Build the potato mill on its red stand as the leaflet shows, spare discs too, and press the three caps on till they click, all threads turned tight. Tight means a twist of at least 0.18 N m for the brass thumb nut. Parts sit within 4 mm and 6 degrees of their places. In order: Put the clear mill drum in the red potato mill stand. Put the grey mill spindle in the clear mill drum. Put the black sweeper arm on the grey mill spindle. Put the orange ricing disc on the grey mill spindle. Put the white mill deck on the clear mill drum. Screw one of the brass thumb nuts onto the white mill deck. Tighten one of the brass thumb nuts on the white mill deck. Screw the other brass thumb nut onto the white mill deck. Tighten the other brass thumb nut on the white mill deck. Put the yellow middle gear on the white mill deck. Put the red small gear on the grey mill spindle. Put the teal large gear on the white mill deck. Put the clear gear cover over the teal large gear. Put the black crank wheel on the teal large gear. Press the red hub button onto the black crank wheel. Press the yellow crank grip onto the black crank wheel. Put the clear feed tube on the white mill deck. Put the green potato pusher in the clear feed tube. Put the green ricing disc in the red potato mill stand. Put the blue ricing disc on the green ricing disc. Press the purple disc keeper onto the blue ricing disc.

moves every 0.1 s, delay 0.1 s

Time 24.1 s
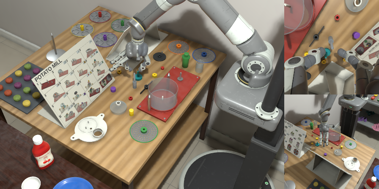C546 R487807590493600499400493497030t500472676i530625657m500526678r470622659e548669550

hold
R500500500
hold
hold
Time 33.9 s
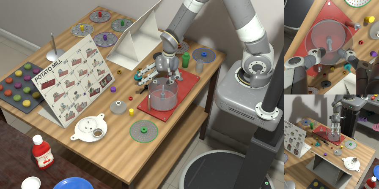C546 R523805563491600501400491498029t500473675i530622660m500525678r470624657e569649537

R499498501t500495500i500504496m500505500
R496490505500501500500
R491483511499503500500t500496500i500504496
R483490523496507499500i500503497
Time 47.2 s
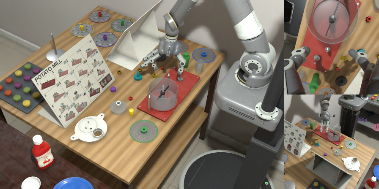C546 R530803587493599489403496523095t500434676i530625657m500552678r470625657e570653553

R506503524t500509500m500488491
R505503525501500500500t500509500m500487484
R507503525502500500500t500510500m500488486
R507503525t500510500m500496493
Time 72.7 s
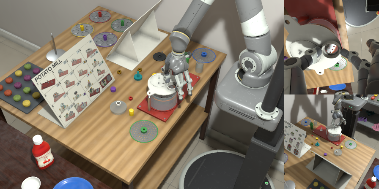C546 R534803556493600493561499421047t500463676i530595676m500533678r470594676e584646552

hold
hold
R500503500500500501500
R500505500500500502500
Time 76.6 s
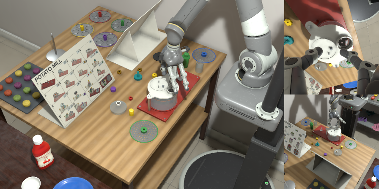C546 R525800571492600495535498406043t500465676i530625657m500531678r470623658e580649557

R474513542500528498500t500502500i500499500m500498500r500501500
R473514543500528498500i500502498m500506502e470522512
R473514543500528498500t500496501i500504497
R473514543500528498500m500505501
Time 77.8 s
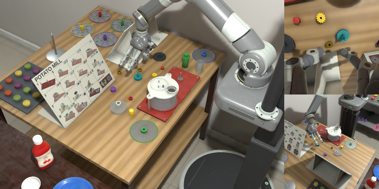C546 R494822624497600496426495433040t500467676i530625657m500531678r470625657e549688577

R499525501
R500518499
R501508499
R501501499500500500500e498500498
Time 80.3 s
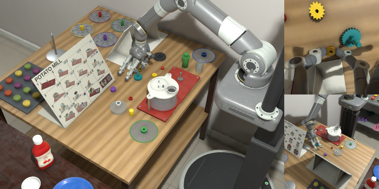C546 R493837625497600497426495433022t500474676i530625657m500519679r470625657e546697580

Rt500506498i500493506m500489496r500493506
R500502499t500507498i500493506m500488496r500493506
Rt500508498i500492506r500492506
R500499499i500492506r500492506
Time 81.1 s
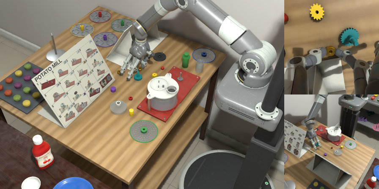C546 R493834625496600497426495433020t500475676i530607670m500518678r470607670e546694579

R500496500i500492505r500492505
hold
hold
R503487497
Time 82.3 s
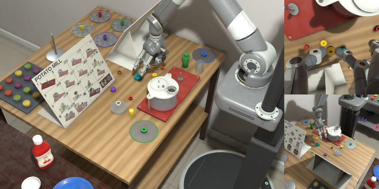C546 R515811602495600499417495444020t500475676i530599675m500518678r470599675e561663562

R533477469499507499500
R531479470499506498500
R527482472500505498500
R519491481500503499500
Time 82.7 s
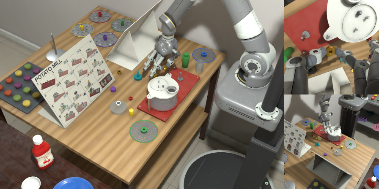C546 R529802589496600499412496452020t500475676i530599675m500518678r470599675e572651551

R511502490499502499500
R504508497
R500509500
R500505500
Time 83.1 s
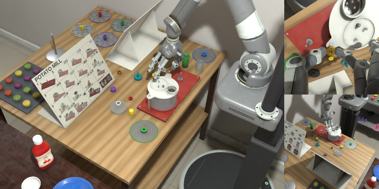C546 R531804586497600498411496454020t500475676i530599675m500518678r470599675e572651551

hold
R500500500
hold
Rt500509497m500487495
R499503499t500513496m500482493
R499506499t500513495m500481492
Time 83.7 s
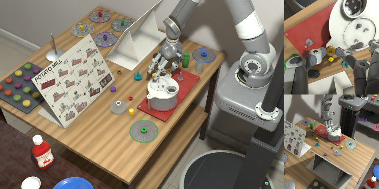C546 R532804586497600498411496454020t500475676i530599675m500518678r470599675e571652551

R499508500t500513495m500480492
R500507500
R500504500
hold
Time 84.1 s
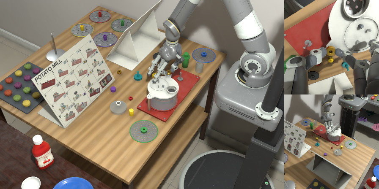C546 R531808586497600498411497454019t500475675i530599675m500518678r470599675e570653553

hold
Rt500506501i500508496m500502500r500508496
Rt500505502i500508495m500502501r500508495
Ri500508495m500503501r500508495
Rt500507500m500500501
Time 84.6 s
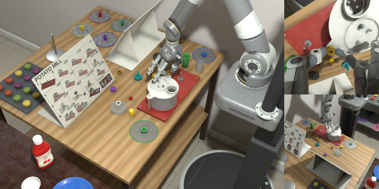C546 R532807586497600498411496454022t500476677i530606671m500521679r470606672e570653553

Rt500510498i500503498m500498500r500504498
Rt500513495m500495498
Rm500493498
Rm500492497r500504497
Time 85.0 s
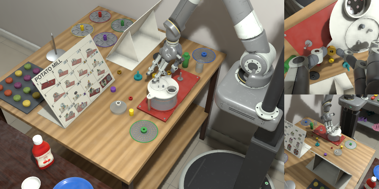C546 R532808586497600498411497454020t500478677i530604673m500521679r470607671e570653553

Rt500511495r500505496
Rt500510495r500506496
Rm500492497r500508494
Rt500512494r500507495
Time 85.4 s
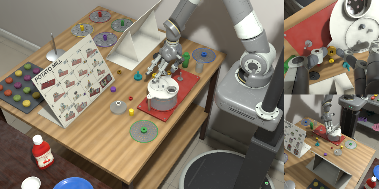C546 R532808586497600498411497454020t500477676i530604673m500521679r470614666e570653553

R498500499500504500500
R499500499500522498500
R500500499501542497500e484503478
R500499499501551498500
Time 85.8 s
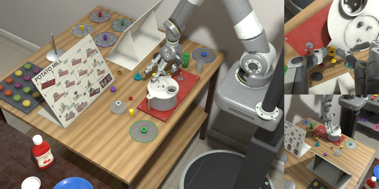C546 R532808586498600499403498476020t500478675i530604673m500521678r470619662e566654549

R499499499501553499500
R499500499500553499500
R499500499500553500500
R499499500500553500500
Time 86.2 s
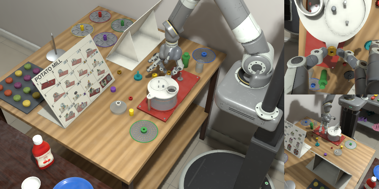C546 R532808586500600500416500554020t500478675i530605672m500522678r470619662e561655541

R499499500500553500500e485507480
R499500500500553500500
R499500500500553500500
R499500501499553500500
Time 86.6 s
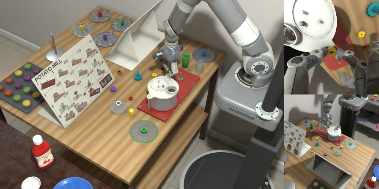C546 R532808586500600500483500599020t500479675i530605672m500522678r470619662e554658532

R500500501499552500500e484512478
R500500501500552500500
R500500501500552500500
R500500501500551500500
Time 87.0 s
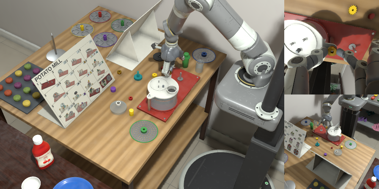C546 R532808586500600500561500579020t500479675i530605672m500522678r470619662e547664523

R501500501500552500500
R501500501500552500500
R501500501500552500500
R501500500500552500500
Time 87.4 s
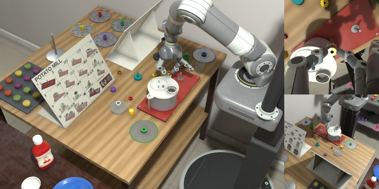C546 R532808586500600500600500510020t500479675i530605672m500522678r470619662e540673513

R501500500500552500500e485526478
R501500500500552500500
R501500500500552500500
R501500499499552500500
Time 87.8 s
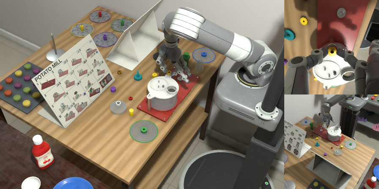C546 R532808586500600500575500434020t500479675i530605672m500522678r470619662e534684503

R501500499499552500500
R501501499500552500500
R501500499500548500500
R501500499500529500500
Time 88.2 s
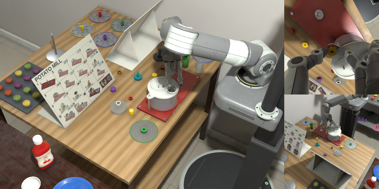C546 R532808586500600500504500400020t500479675i530605672m500522678r470619662e529696497

R500501499500509500500t500501501i500503498m500495499r500503497
Rt500502502
Rt500505501
Rt500504501m500496500r500503498
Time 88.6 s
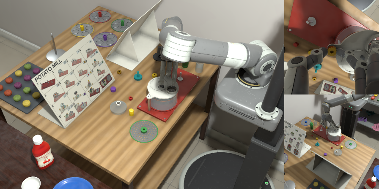C546 R532808586500600500487500401021t500477677i530605672m500522679r470618663e529697496

Rt500502499i500501500m500499500r500502498
Rt500499499i500499500m500501500r500501499
Rt500498498i500499500m500502499
Rt500497499i500499501m500504500
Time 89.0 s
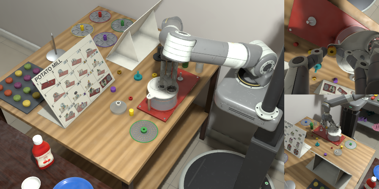C546 R532808586500600500488500401023t500476677i530604672m500523679r470619662e529697496

Rt500496499i500501500m500505500
Rt500493500i500510494m500506500r500503498
Rr500504497
Rt500496500i500514489r500504497
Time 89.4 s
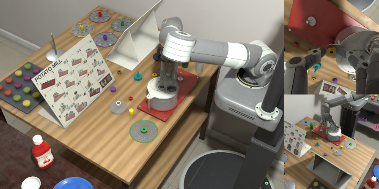C546 R532808586500600500488500401034t500471676i530609669m500528679r470621660e529697496

Ri500510492
Ri500509493r500502498
Ri500509492m500499500
R500500500500497500500i500505496r500503497
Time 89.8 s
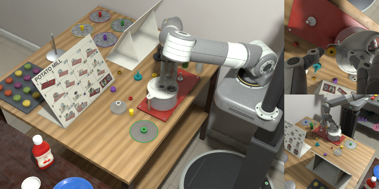C546 R532808586500600500488500401038t500469676i530619662m500530679r470622659e529697496

R501500500500477500500i500504496
R501500500500456500500i500502498
R500499500500448500500
R500499500500447500500
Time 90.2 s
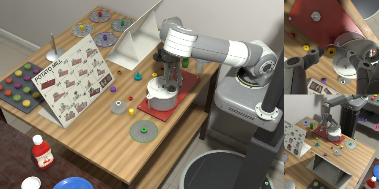C546 R532808586500600500533500406037t500469676i530624657m500529679r470622659e532689501

R500500500500447500500
R500500500500447500500r500504496
R500499500500447500500
R500499500500447501500
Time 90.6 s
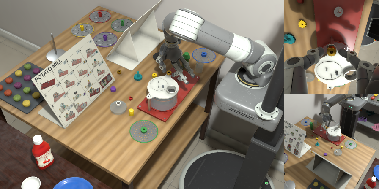C546 R532808586500600500592500461037t500469676i530625657m500529679r470622659e538677510

R500500500500447501500e514478520
R501500500501447500500
R500499500501447500500
R500499500500447500500
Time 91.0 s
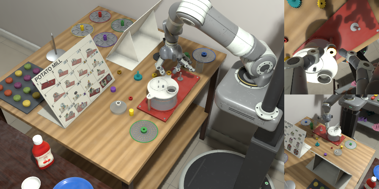C546 R532808586500600500591500542037t500469676i530625657m500529679r470622659e545667519

R500500501500447500500
R500500500500447500500
R500499499500447500500
R501499500500447500500
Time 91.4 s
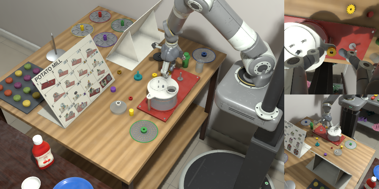C546 R532808586500600500529500596037t500469676i530625657m500529679r470622659e552660529

R501500501500448500500
R500500500500448500500
R500500500500447500500e511494516
R500500500500447500500
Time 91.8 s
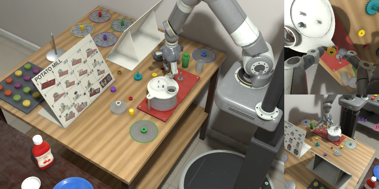C546 R532808586499600500448500586037t500469676i530625657m500529679r470622659e558656538

R500500500500447500500
R501500500500447500500
R500499500500447500500
R500499500500448500500
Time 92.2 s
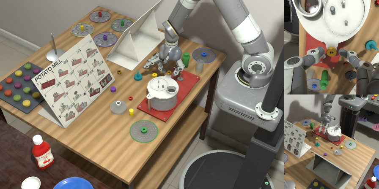C546 R532808586500600500402500519037t500469676i530625657m500529679r470622659e564654546

R500500501500448500500
R500500501500447500500
R500500500500447500500
R500500499500447500500e508499512
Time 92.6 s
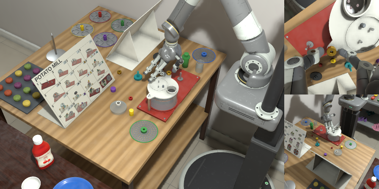C546 R532808586500600500420500440037t500469676i530625657m500529679r470622659e569653553

R500500500500448500500
R500500500500448500500
R501499501500447500500
R501499500500451500500
